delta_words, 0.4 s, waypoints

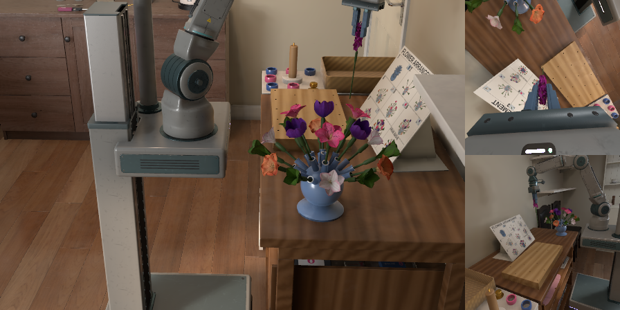R 366 490 1759, -4 100 0, -82 -3 57, 15. Base. Camera 889, 0 45 89, 100 0 0

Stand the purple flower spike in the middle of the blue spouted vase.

R left 29 up 38 near 144 tipnear 1 cw 16 tipright 1 close 8 B500500500
